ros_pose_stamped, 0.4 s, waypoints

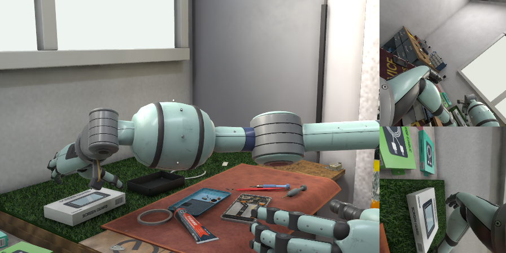R 747 -449 59, -27 -69 -67, 92 -39 2, 96, tips 15 -22 117, 21 117 117, 4 117 119, -13 118 115. L 464 15 158, 41 -91 -2, -91 -41 -9, 96, tips 15 12 123, 21 -106 124, 4 -106 125, -13 -107 122. Camera 643 459 344, -12 -98 -18, -99 12 -1
right_pose: {position: {x: 0.7467, y: -0.4489, z: 0.0585}, orientation: {x: 0.764, y: 0.503, z: -0.332, w: 0.231}}
right_gripper: {position: 0.0960}
right_thumb: {thumb_x: 0.0151, thumb_y: -0.0224, thumb_z: 0.1175}
right_index: {index_x: 0.0209, index_y: 0.1171, index_z: 0.1174}
right_middle: {middle_x: 0.0036, middle_y: 0.1174, middle_z: 0.1186}
right_ring: {ring_x: -0.0129, ring_y: 0.1176, ring_z: 0.1147}
left_pose: {position: {x: 0.4640, y: 0.0145, z: 0.1582}, orientation: {x: 0.581, y: -0.414, z: 0.605, w: 0.355}}
left_gripper: {position: 0.0960}
left_thumb: {thumb_x: 0.0150, thumb_y: 0.0120, thumb_z: 0.1231}
left_index: {index_x: 0.0211, index_y: -0.1056, index_z: 0.1242}
left_middle: {middle_x: 0.0040, middle_y: -0.1062, middle_z: 0.1253}
left_ring: {ring_x: -0.0126, ring_y: -0.1069, ring_z: 0.1215}

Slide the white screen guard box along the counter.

right_pose: {position: {x: 0.7507, y: -0.4497, z: 0.0202}, orientation: {x: 0.762, y: 0.503, z: -0.332, w: 0.236}}
right_thumb: {thumb_x: 0.0151, thumb_y: -0.0229, thumb_z: 0.1173}
right_index: {index_x: 0.0209, index_y: 0.1169, index_z: 0.1176}
right_middle: {middle_x: 0.0036, middle_y: 0.1172, middle_z: 0.1188}
right_ring: {ring_x: -0.0130, ring_y: 0.1176, ring_z: 0.1146}
left_pose: {position: {x: 0.4640, y: 0.0138, z: 0.1586}, orientation: {x: 0.580, y: -0.414, z: 0.605, w: 0.355}}
